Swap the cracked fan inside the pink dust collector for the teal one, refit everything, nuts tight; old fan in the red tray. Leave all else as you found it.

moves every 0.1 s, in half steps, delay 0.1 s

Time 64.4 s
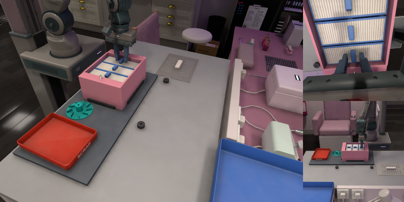C541 R479605432500600500406500534029e426495480

hold
R500500500500500500472
hold
hold
hold
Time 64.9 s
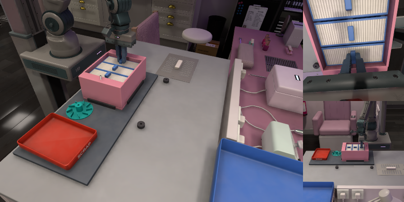C541 R479605432500600500406500534011e426495480

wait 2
R500476500
R500452500
R501432499
R507430498
R525446491
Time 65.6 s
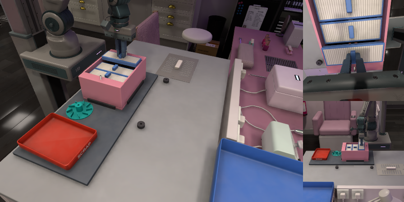C541 R479597432500600500406500534011e421494481

R546468486
R576488476
R597496468
R608500465
R611502465
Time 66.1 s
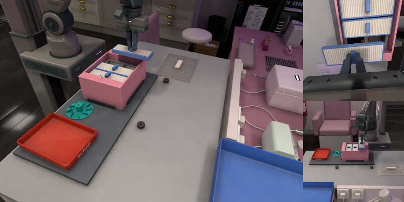C541 R494589428499600500406499534011e431497479

R608502465
R602504465e586556474
R581520473e570554479
R560542480e555548480
R545572485e549544480
